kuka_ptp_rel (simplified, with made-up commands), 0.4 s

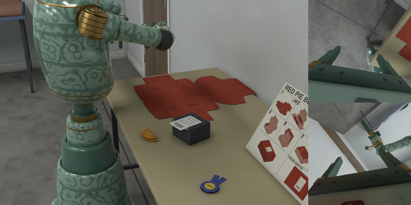R joints 74 -5 -92 72 -56 24 -45, 394 290 1066, -13 95 -27, -91 -1 41, 110. L joints 104 103 -119 113 105 -86 51, 280 520 951, 0 0 -100, 23 -97 0, 110. Torso joints 391. Base. Camera -166 -1721 1638, 26 87 -43, 95 -30 -2

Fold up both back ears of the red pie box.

R: PTP_REL {A1 -5.99, A2 8.03, A3 3.01, A4 0.68, A5 33.47, A6 -32.52, A7 32.62}
L: PTP_REL {A1 0.03, A2 0.07, A3 0.06, A4 0.08, A5 0.03, A6 -0.11, A7 0.05}
